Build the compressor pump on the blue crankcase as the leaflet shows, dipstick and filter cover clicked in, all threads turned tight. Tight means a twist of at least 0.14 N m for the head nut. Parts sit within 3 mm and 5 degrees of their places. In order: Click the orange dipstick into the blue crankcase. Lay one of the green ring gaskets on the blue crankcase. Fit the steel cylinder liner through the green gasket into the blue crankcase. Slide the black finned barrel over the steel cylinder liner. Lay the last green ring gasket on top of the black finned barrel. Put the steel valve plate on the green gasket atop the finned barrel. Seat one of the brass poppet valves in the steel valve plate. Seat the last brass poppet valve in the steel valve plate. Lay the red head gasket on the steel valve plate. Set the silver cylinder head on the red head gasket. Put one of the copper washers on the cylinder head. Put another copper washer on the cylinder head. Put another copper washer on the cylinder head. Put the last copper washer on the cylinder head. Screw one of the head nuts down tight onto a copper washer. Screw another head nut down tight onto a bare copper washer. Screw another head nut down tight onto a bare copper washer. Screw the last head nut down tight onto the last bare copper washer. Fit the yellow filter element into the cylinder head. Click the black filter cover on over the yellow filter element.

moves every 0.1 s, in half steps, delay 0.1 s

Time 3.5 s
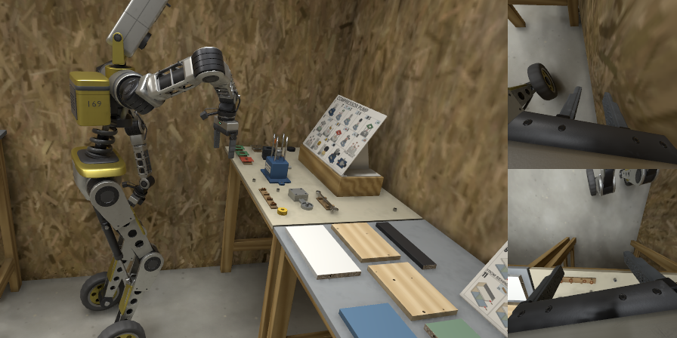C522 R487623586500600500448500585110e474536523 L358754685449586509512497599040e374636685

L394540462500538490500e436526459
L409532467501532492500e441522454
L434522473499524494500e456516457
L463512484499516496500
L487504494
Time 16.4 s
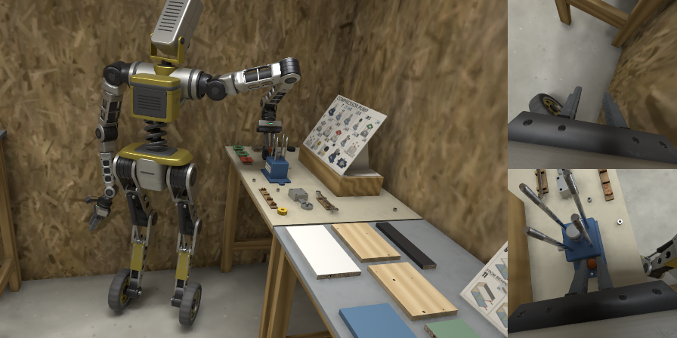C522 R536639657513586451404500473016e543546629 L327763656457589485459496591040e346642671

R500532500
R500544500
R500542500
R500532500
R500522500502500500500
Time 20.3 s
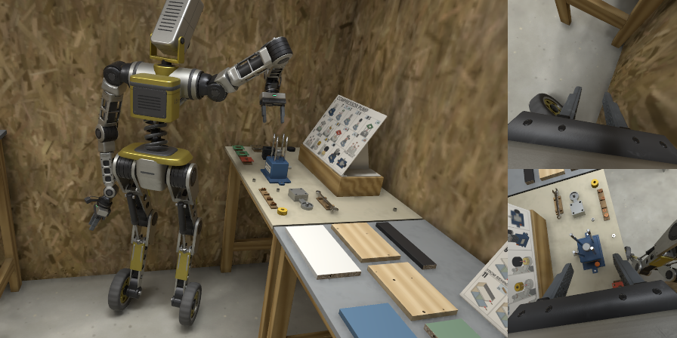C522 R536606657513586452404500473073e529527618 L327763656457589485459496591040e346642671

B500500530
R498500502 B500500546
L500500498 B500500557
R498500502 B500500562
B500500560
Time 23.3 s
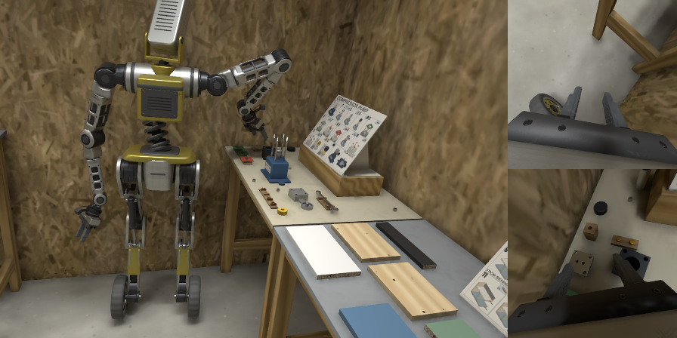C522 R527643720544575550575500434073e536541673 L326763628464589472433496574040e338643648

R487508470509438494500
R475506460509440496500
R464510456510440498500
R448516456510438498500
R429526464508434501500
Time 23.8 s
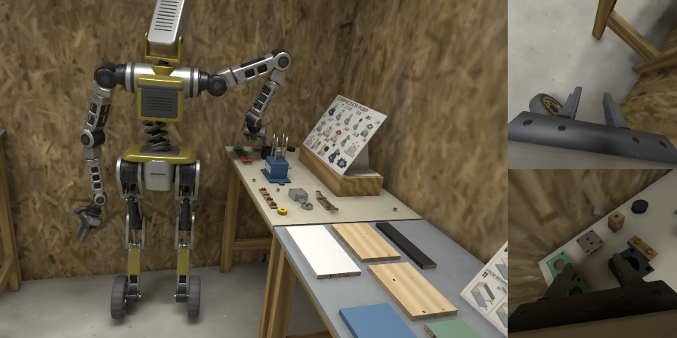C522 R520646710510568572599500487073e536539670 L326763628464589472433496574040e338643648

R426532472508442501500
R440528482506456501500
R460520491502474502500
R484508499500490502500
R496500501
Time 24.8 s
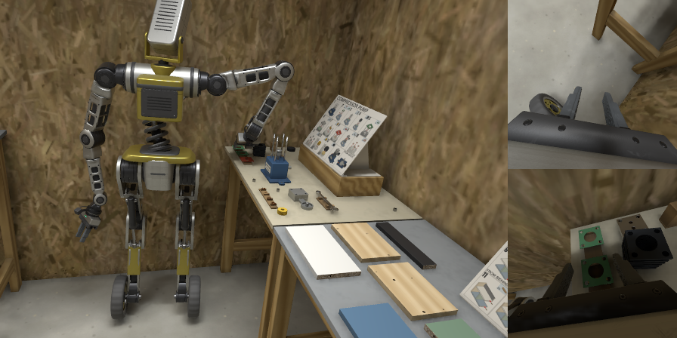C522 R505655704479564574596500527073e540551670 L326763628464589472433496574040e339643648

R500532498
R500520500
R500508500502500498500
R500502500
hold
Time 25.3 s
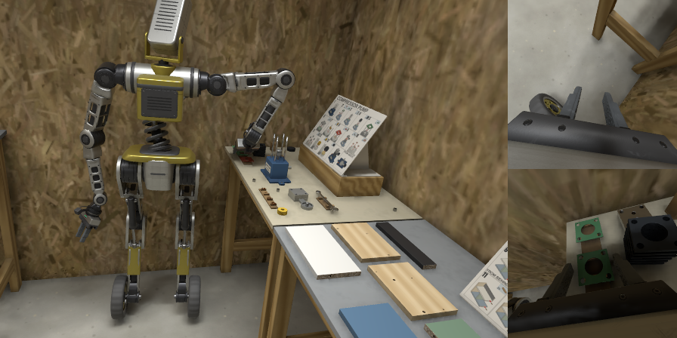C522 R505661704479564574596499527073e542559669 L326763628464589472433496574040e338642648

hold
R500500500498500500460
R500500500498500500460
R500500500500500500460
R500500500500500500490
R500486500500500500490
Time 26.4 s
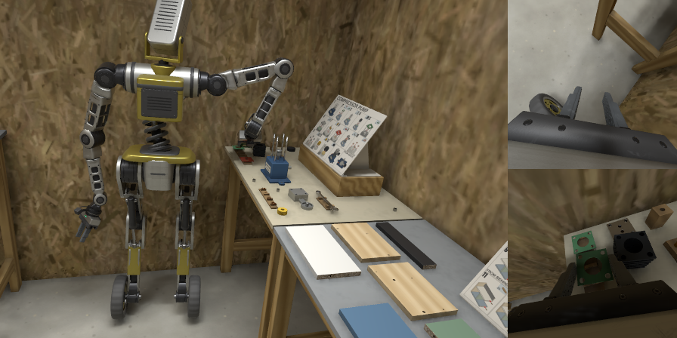C522 R510649706489564576599499514059e539548670 L326763628464589472433496574040e339643648

R592432526500566500500
R596432528502568500500
R596436524502568500500
R594438516500568500500
R586440501500568500500
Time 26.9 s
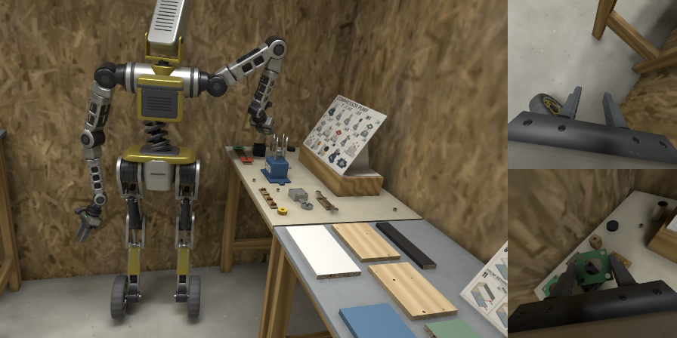C522 R536631712536564568589500453059e529527667 L326763628464589472433496574040e339643648

R577442486500570500500
R567448468500570498500e453456500
R561454453500568498500e468468481
R553460434500568500500e476478470
R546466417500570500500e488486455
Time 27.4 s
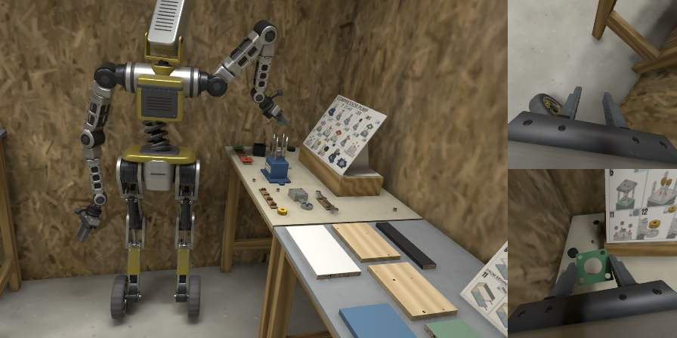C522 R555616705570564532542500409059e516513665 L326763628464589472433496574040e339642648

R535470400500570500500e502500433
R526474384500570500500e513512410
R517482379498566500500e519524401
R508490387498556500500e519538401
R502494396498550500500e520556393
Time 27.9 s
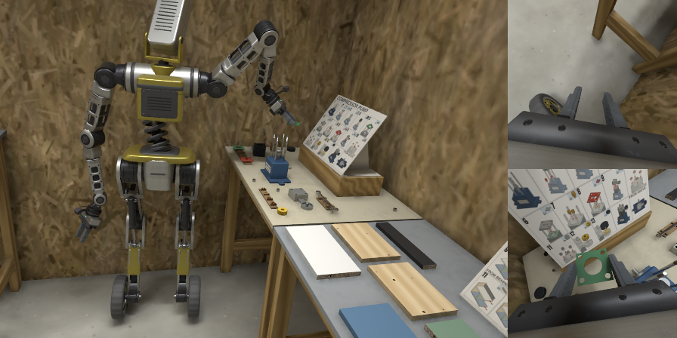C522 R562609676575564485480501402059e516514645 L326763628464589472433496574040e338642648

R496496409498546500500e519564401
R493498424498542500500e517562424
R492500434498540500500e516570430
R489500435498542500500e516588428
R477504429498552500500e509554462
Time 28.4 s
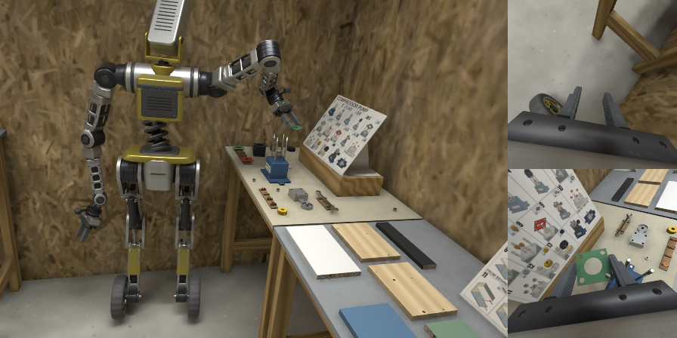C522 R561608654562565456442500418059e520531620 L326763628464589472433496574040e339642648

R465508431500562500500e504508501
R454512449498566498500e512478532
R450516468498564500500e517470550
R456518490500550500500e520486543
R464514502500532500500e516494532
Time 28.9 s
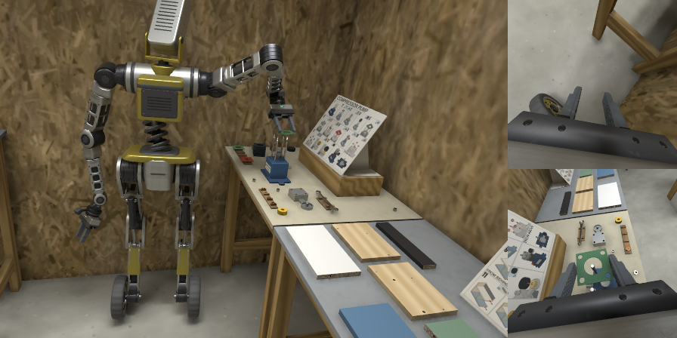C522 R550611640528564429407500463059e523534620 L326763628464589472433496574040e338643648

R480508502500516500500e507496519
R494502501
hold
hold
R498502511500498500500
R497504517
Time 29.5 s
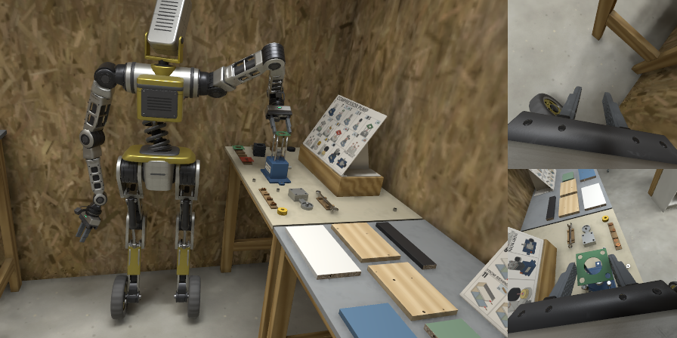C522 R546613641521564426404500473059e525533625 L326763628464589472433496574040e338643648

R498510513500498500500
R499516504
R500520500
R500522500
R500528500
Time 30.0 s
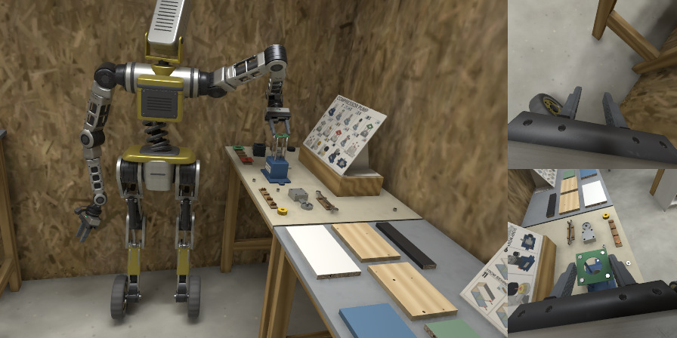C522 R545616643522564427404500472059e528535628 L326763628464589472433496574040e338643648

R500536500
R500546500
R500550500
R500552502e524530522
R500552502
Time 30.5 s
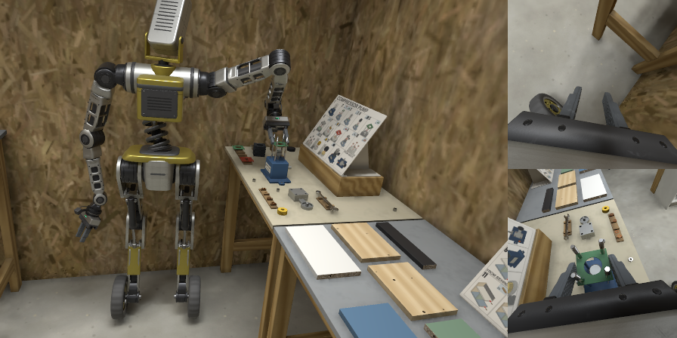C522 R545627643522564426404500472059e533540633 L326763628464589472433496574040e338643648

R500552500
R500550500
R500542500
R500532500
R500516500
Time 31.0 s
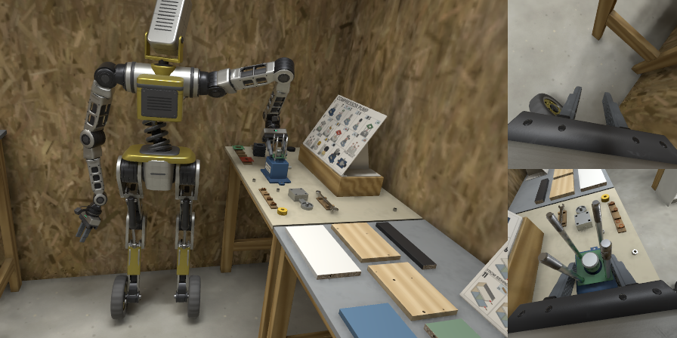C522 R546641643522564426404500472059e539548641 L326763628464589472433496574040e339642648

hold
R500504502
hold
R500500500500500500500
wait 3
R500500500500500500511
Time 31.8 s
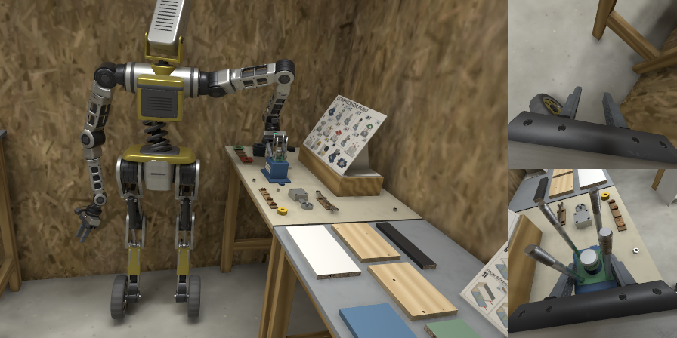C522 R545642643522564426404500472059e539549642 L326763628464589472433496574040e339643648

hold
hold
hold
hold
R499482508502500500500
R495460517
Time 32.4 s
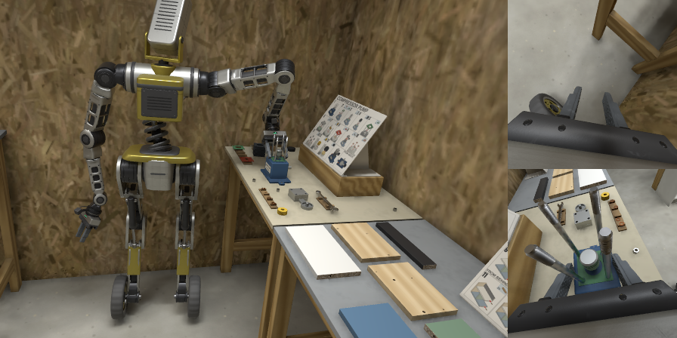C522 R545642643522564426404500472070e539549642 L326763628464589472433496574040e339642648

R492446522
R494442521498500500500
R497442515
R497440509
R499424504500500500500e471458473
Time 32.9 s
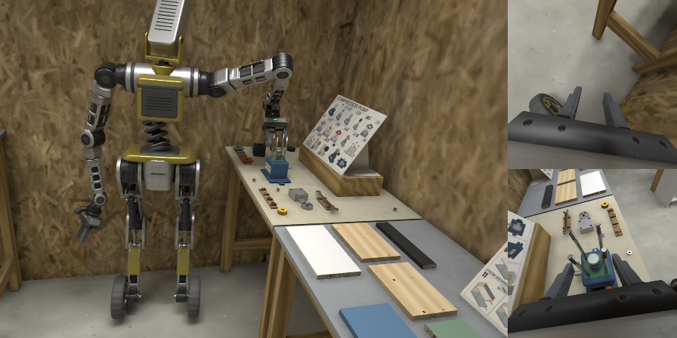C522 R544627648522564426404500472070e536543637 L326763628464589472433496574040e339642648

R503408508502498500500e462448468
R515424530507492503500
R529456558511486506500e492486503
R542498586517480507500e512498534
R547530603520474509500
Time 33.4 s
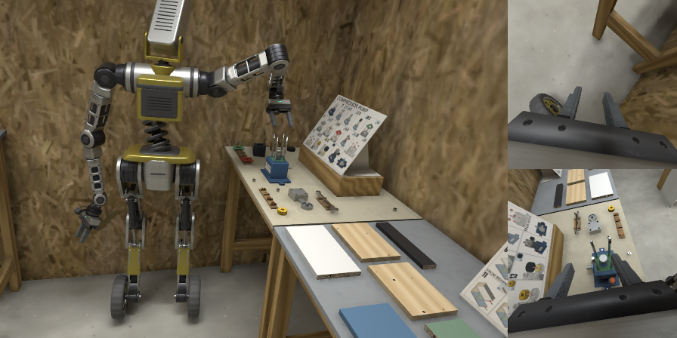C522 R548609658525570433407500464070e529534632 L326763628464589472433496574040e339642648

R549546607517468507500
R551552607513464506500
R552552609507462505500
R552554609502458502500
R551554607500454498500
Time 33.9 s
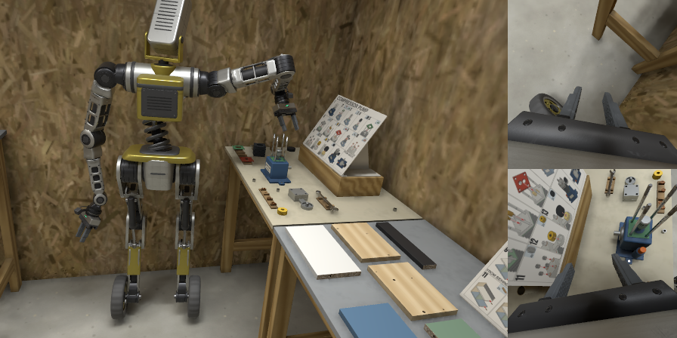C522 R562622687539579452423499437070e539544647 L326763628464589472433496574040e339642648

R551552607499452496500
R553552606499452492500
R553554606496450491500
R557556604496450491500
R564560596498450490500
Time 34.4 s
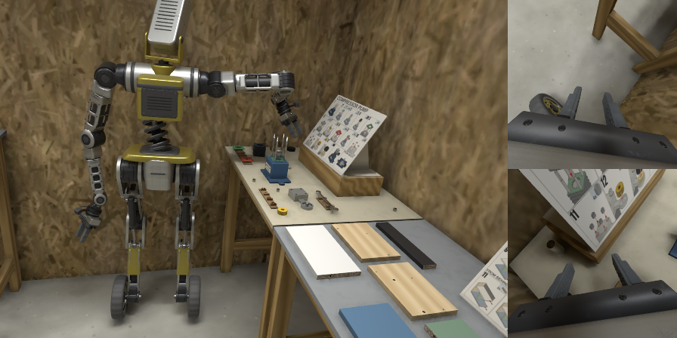C522 R577636716559575472458499409070e543562665 L326763628464589472433496574040e339642648

R573562579500454490500
R577562557501458492500
R568552527499470494500
R551536501499484496500
R530518495
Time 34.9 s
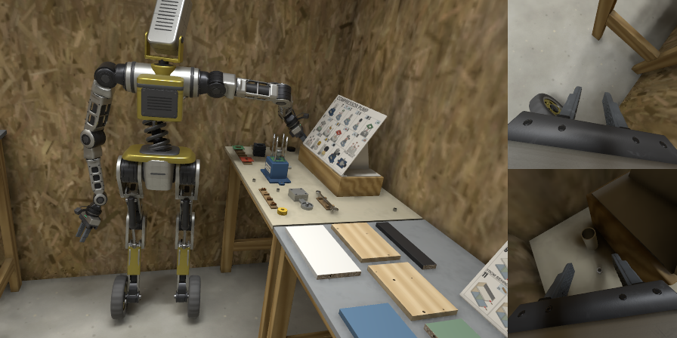C522 R596651731570571493491499400070e542577673 L326763628464589472433496574040e339642648

hold
hold
hold
R500502500500500500469
hold
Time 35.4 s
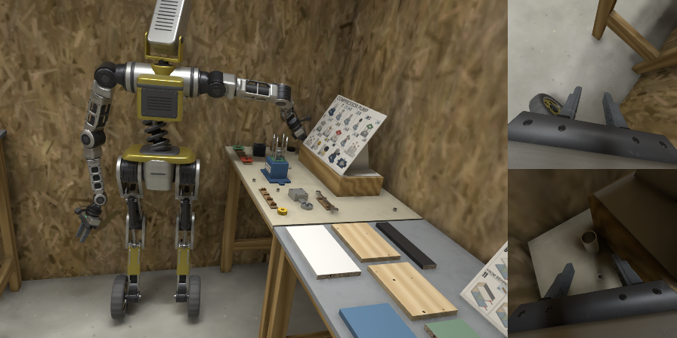C522 R598653730570571495492500400068e542578673 L326763628464589472433496574040e339642648

R500500500
hold
R502500500
R514506498
R528510495502498500500
R536512496
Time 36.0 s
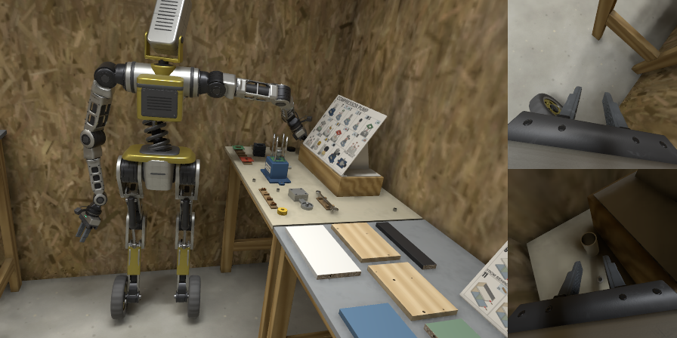C522 R600654730570571495493500400039e542578674 L326763628464589472433496574040e339642648

R538512495500500500500
R534512498
R532510498
R528508499
R520506498
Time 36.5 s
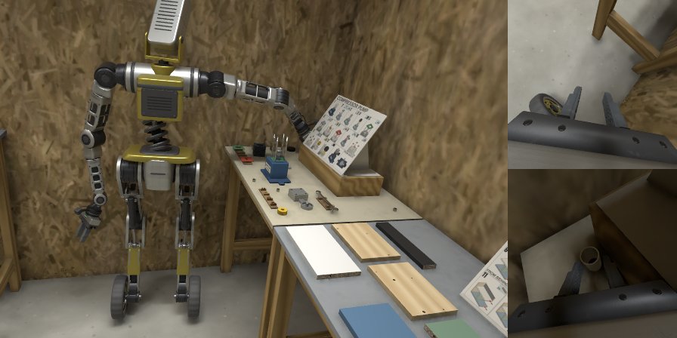C522 R610657729570571495493500400039e541583676 L326763628464589472433496574040e339642648

R512504498
hold
hold
R500498500500500500461
hold
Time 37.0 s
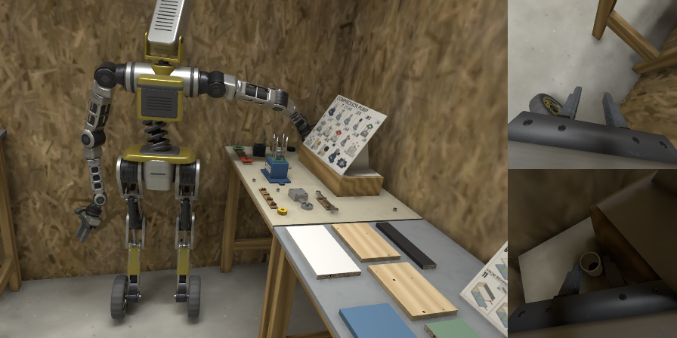C522 R612658729570571495493500400039e540585677 L326763628464589472433496574040e339642648

R500500500
hold
hold
R490492502
R478484502
R464482500
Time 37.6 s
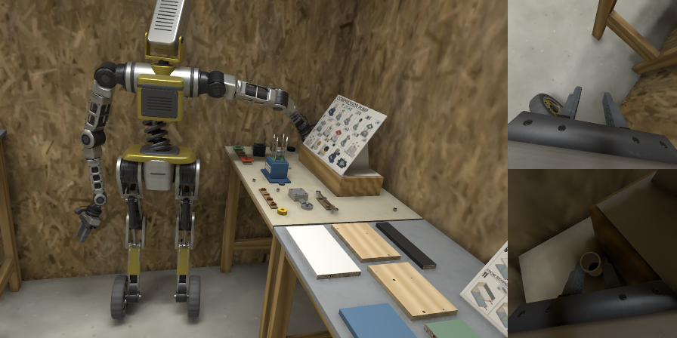C522 R611657729570571495493500400030e541584676 L326763628464589472433496574040e339642648

R454486502
R452490502
R456490502
R469474499
R483450495500502500500
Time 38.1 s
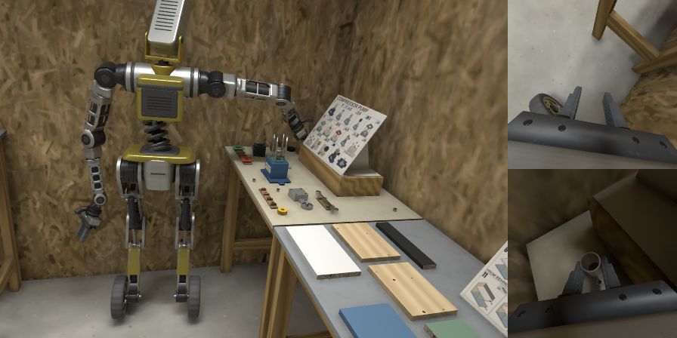C522 R600653730570571495493500400030e542577673 L326763628464589472433496574040e339642648

R488420488500506500500
R482396479500510500500
R477384474500512500500e501436461
R472384468500514502500e499446458
R462406456500518502500
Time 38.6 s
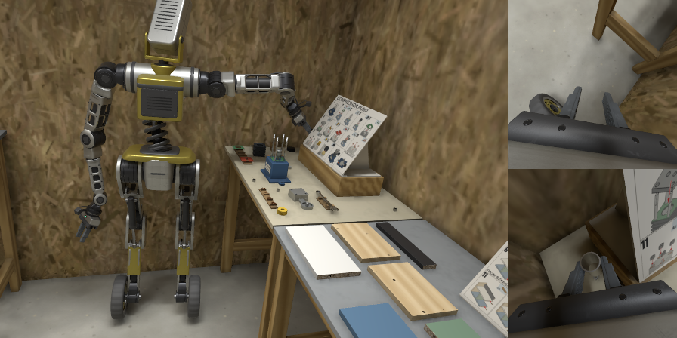C522 R594630725570570491487501401030e543562665 L326763628464589472433496574040e339642648

R449434440498524500500
R436484428498530500500
R427532421500534500500
R427562421500534500500
R430576425498534500500
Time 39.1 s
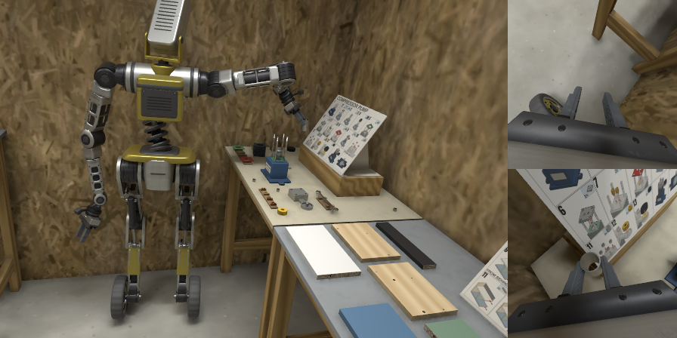C522 R579619709566571475464501407030e542551656 L326763628464589472433496574040e339642648

R432586427498532502500
R435590430500530502500
R440590435500528500500
R445588443498524500500
R456574455500518502500
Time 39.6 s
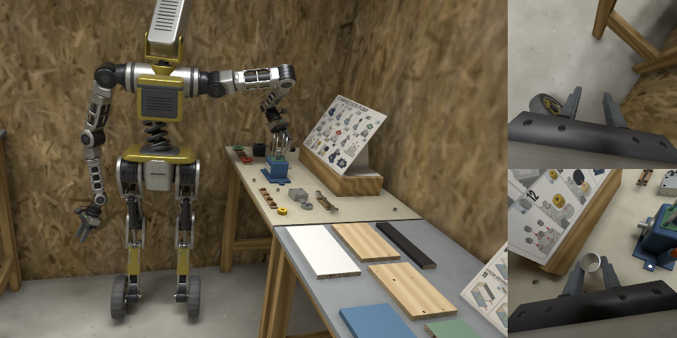C522 R561642689556571457439501421030e543556660 L326763628464589472433496574040e339642648

R470552469500514502500
R485528482500508500500
hold
hold
hold
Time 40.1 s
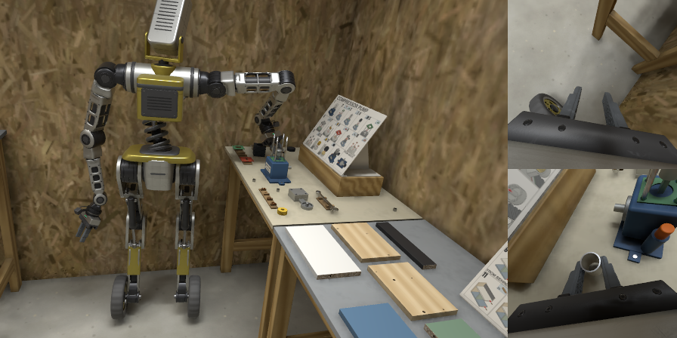C522 R553655681551571451430500428030e544562664 L326763628464589472433496574040e339642648

hold
R500508500
R500516500
R500516500
R498512500
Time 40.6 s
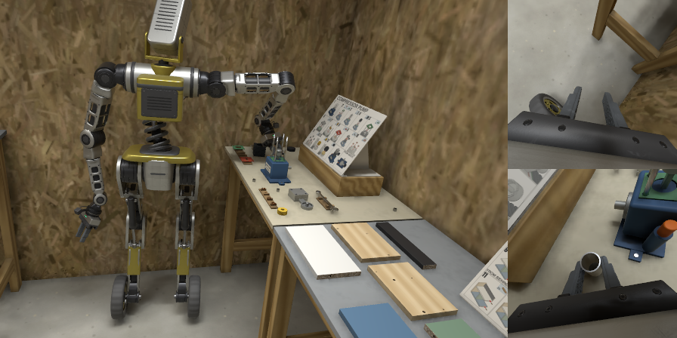C522 R553657682551571451430500428030e544563664 L326763628464589472433496574040e339642648

R500506500
hold
hold
R500500500
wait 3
R500500500500500500522
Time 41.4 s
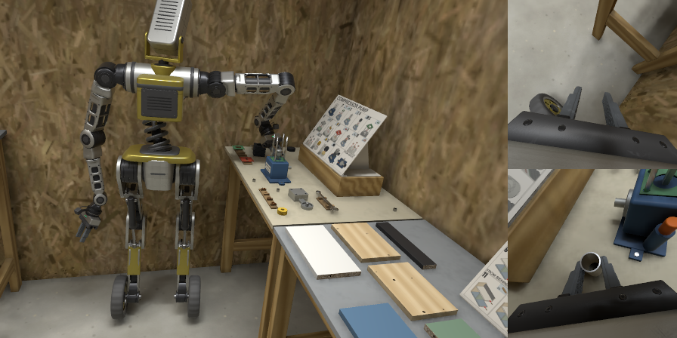C522 R553658682551571451430500428030e544564665 L326763628464589472433496574040e339642648

hold
hold
hold
R500492500
R500472500
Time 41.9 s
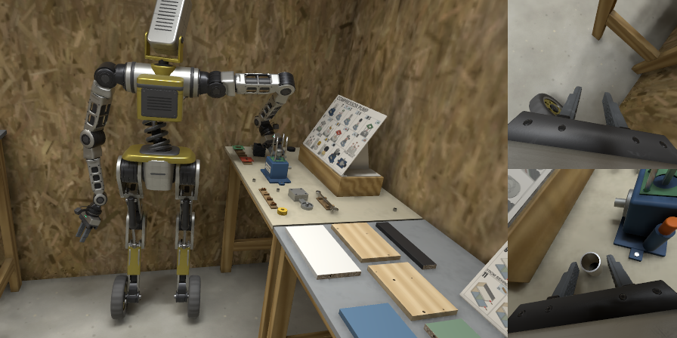C522 R553657681551571451430500428052e544564665 L326763628464589472433496574040e339642648

R500452500
R500440500
R500432500
R500422500
R500410500
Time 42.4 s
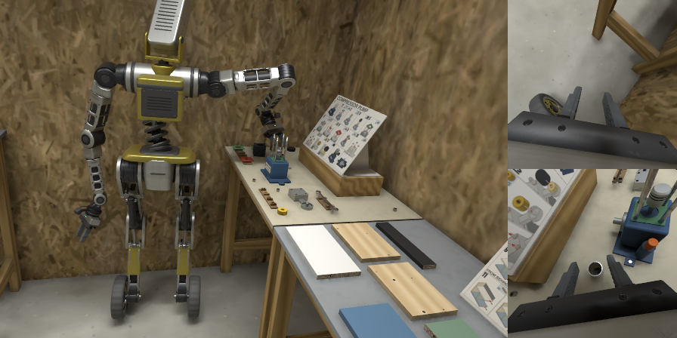C522 R553642682551571451431500428052e543555660 L326763628464589472433496574040e339642648

R500396500
R500390500e480452447
R500394500e479460453
R502406498e474454468
R502428498e471450485
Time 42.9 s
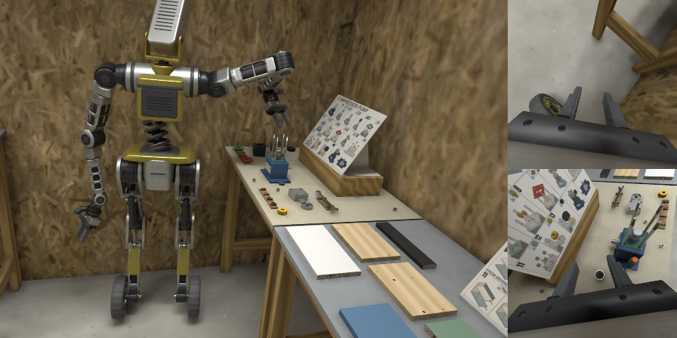C522 R553613682551571452431501428052e537541647 L326763628464589472433496574040e339642648

R500454500e477462496
R500480502e490482502
hold
hold
hold
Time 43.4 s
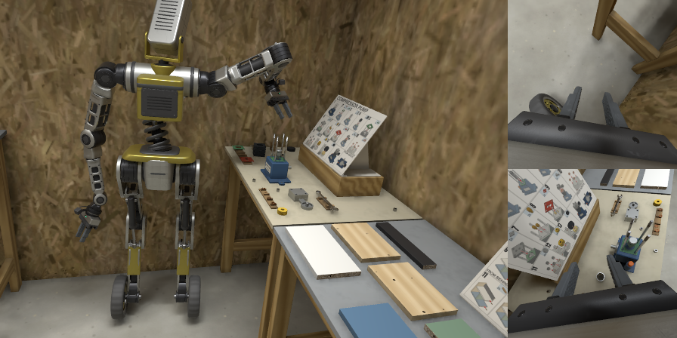C522 R553605682551571451431500428052e533533645 L326763628464589472433496574040e339642648

B500500497
B500500487
B500500471
R502500498 B500500455
R501500496 L500500502 B500500443
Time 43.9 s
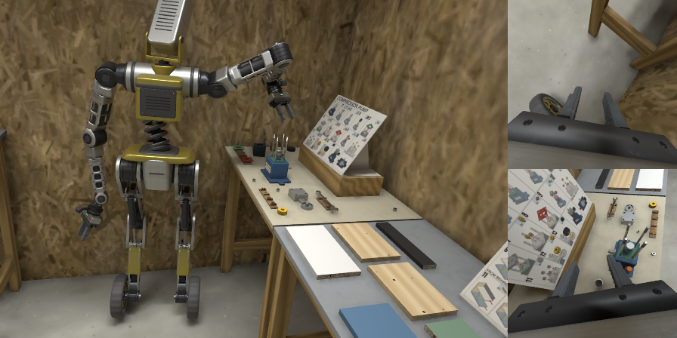C522 R556605673548571448426500433052e533533640 L325763634462589475438496578040e340642651

R500500498500502500500 B500500437
R500500498 B500500437
R500500500 B500500442
B500500451
B500500465
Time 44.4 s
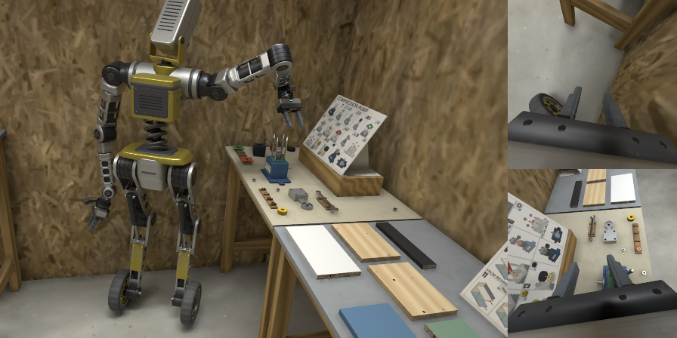C522 R560605640534571438412500452052e530533613 L327763655457589484457496590040e345642668

R500500502 B500500482
hold
R499500504 L500500498
R498500502500498500500
R500500500
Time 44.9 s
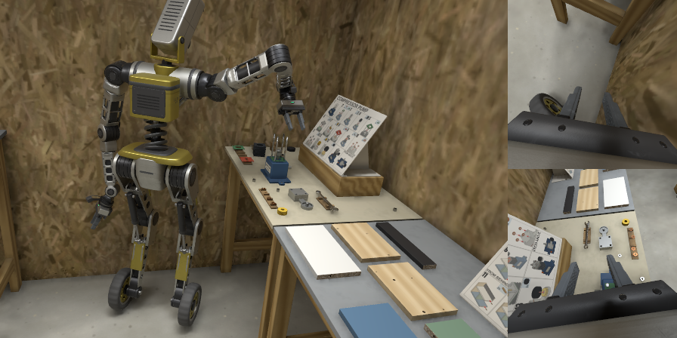C522 R560605633531571437410500456052e529533606 L328763659457589486461496592040e347642673

R502500500500500500500
R500500500
R500500500
hold
hold
R495494531514494508500
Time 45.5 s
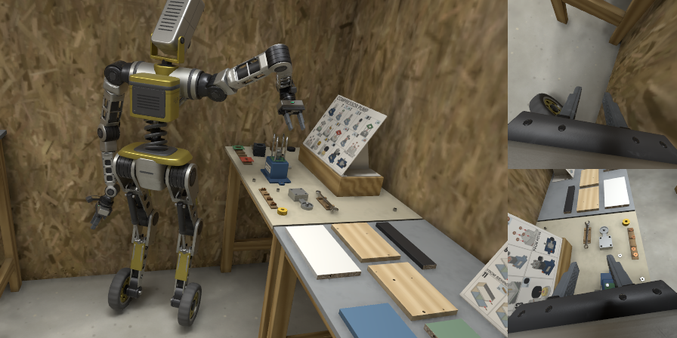C522 R560605633531571437410500456052e529533606 L328763659457589486461496592040e347642673

R492492568527486516500
R487502598539480524500
R482520619546478528500
R481544621546478530500
R481568611542478531500
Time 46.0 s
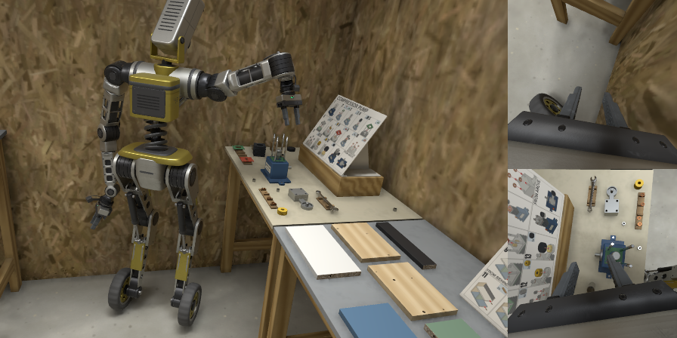C522 R557607657523592467418500442052e532539605 L328763659457589486461496592040e347642673

R484590592535482528500
R487604573527486524500
R490610557519488517500
R491610542516490511500
R493588528512494508500
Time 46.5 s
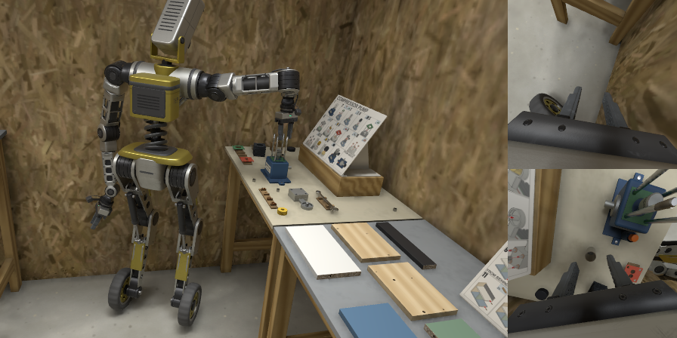C522 R553633679504600495428500431052e541553613 L328763659457589486461496592040e347642673

R497560515507496507500
R497532507
hold
hold
hold
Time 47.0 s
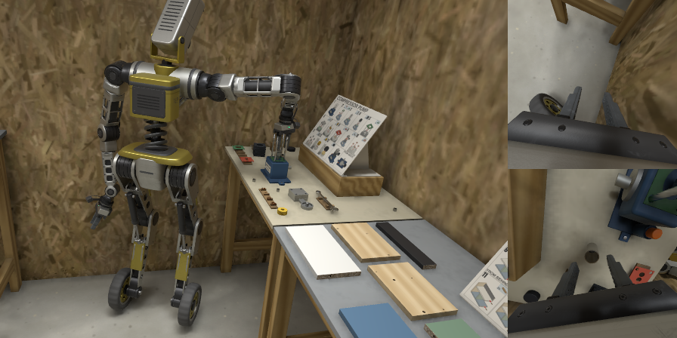C522 R552644682500600500430500429052e544559617 L328763659457589486461496592040e347642673

R500520500
R500538502
R500544502
R500542502
R500534500
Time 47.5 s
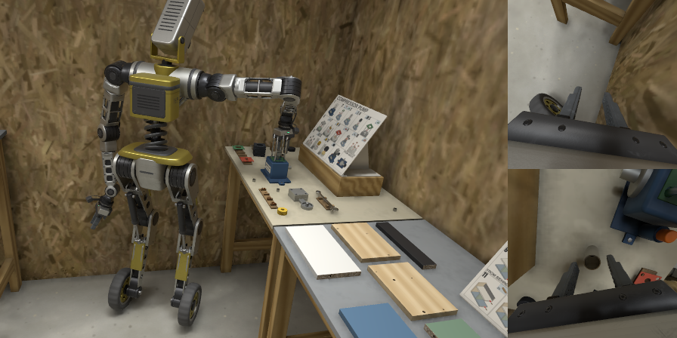C522 R553652682500600500430500429052e545562619 L328763659457589486461496592040e347642673

R500522500
R502510500
R500504500
hold
hold
R500500500500500500460
